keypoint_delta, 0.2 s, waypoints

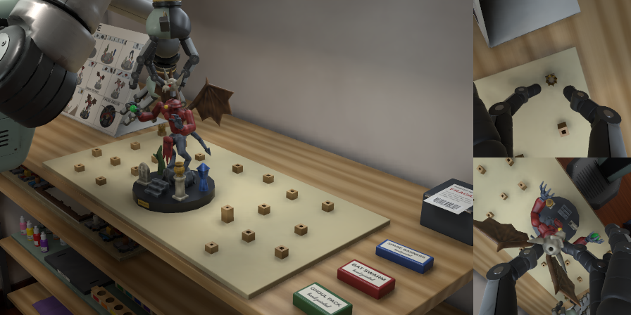R -135 365 1290, 4 98 -17, -99 2 -10, 22, tips 0 -20 144, 23 78 145, 0 19 146, -23 82 143. L -201 566 1641, -11 94 32, 95 0 32, 31, tips 0 25 145, 23 -103 129, 0 -23 147, -23 -103 129. Base. Camera 638, 0 39 92, 100 0 0

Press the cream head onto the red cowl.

R499502500485500499515499501t500530484i500501500m500453469r500500500 L500500500496500499504500501t500500500i500500500m500500500r500500500 B500500500
